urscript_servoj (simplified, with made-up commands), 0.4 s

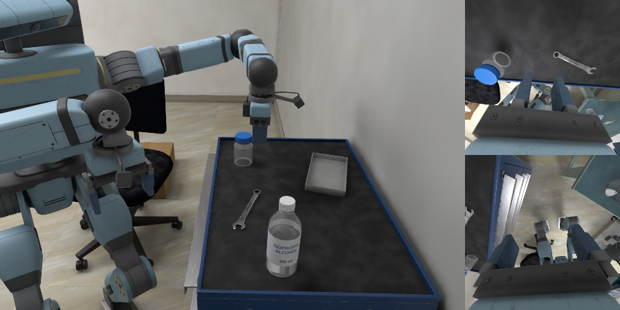R joints 94 5 -83 81 -87 98 -104, 586 73 343, 0 0 -100, 0 -100 0, 94. L joints 128 77 -123 112 99 -91 80, 491 494 323, 0 0 -100, 75 -67 0, 36. Torso joints 270. Camera 1171 -79 742, -72 51 -48, 58 82 0
right: servoj([1.6390, 0.0958, -1.4457, 1.4112, -1.5244, 1.7116, -1.8166])
right: rq_move(0)
left: servoj([2.2298, 1.3512, -2.1455, 1.9529, 1.7221, -1.5881, 1.4047])
left: rq_move(158)
set_torso([0.270])

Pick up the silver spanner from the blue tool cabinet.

left: servoj([2.1639, 1.2975, -2.1490, 1.9417, 1.7125, -1.5159, 1.7357])
